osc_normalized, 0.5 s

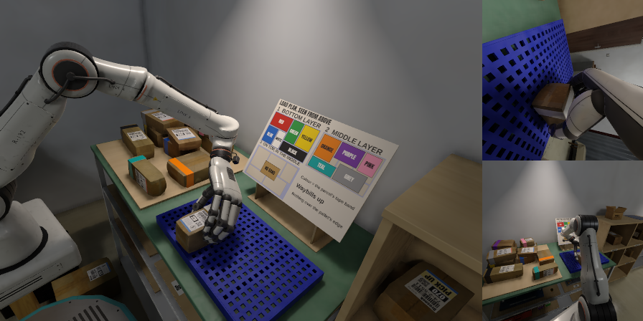R 447 -328 73, -64 13 -76, -17 -99 -3, 86, tips 22 13 177, 30 120 178, 6 120 179, -18 120 173, -39 124 155. Base. Camera 67 -735 625, 68 53 -51, 65 -76 8

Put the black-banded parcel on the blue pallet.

[0.044, 0.179, 0.452, -0.029, -0.050, 0.134, -0.28, 0.000, -0.010, 0.000, 0.000, 0.009, 0.000, 0.000, 0.009, 0.000, 0.000, 0.012, 0.000, 0.000, 0.009, 0.000, 0.000, 0.000, 0.000]
